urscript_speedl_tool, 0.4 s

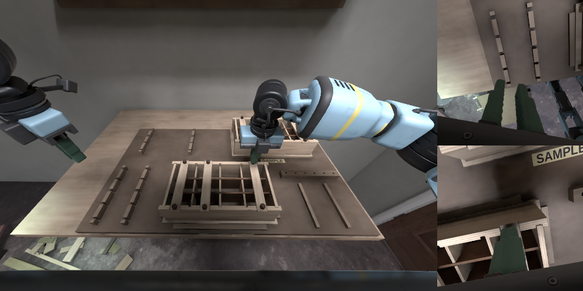R 115 365 305, 0 100 1, 100 0 -1, 0. L -343 261 232, 0 100 0, 91 0 -42, 16. Base. Head 0 45. Camera 1370, 0 70 71, 100 0 0

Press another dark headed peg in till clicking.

speedl(in_tool([-0.003, 0.000, -0.035, 0.00, 0.00, 0.00]), a=5) # right
rq_move(255) # right
speedl(in_tool([0.000, 0.000, 0.000, 0.00, 0.00, 0.00]), a=5) # left
rq_move(218) # left
set_base([0.000, 0.000, 0.000])
set_head([0.00, 0.00])
